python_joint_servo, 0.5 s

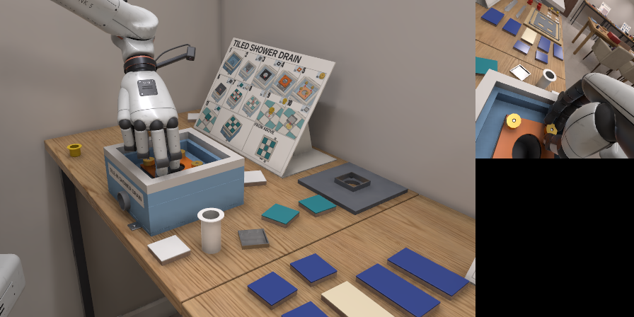R joints 35 14 106 -61 103 106, 349 -347 98, 0 -2 -100, -96 -27 0, 14, tips 20 50 176, 34 84 178, 9 85 178, -14 61 79, -31 59 73. Torso joints 458. Base. Camera -486 -464 492, 91 -4 -41, -3 -100 1
arm.servo_j([0.610, 0.250, 1.847, -1.058, 1.802, 1.858])
arm.gripper.move(0.014)
arm.move_thumb(0.020, 0.050, 0.176)
arm.move_index(0.034, 0.084, 0.178)
arm.move_middle(0.009, 0.085, 0.178)
arm.move_ring(-0.014, 0.061, 0.079)
arm.move_little(-0.031, 0.059, 0.073)
torso.move(0.458)
base.move(0.000, 0.000, 0.000)

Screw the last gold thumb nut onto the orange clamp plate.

arm.servo_j([0.718, 0.397, 1.631, -0.975, 2.118, 2.036])
arm.move_thumb(0.020, 0.049, 0.176)
arm.move_index(0.034, 0.086, 0.178)
arm.move_middle(0.009, 0.086, 0.178)
arm.move_ring(-0.014, 0.061, 0.080)
arm.move_little(-0.030, 0.059, 0.073)
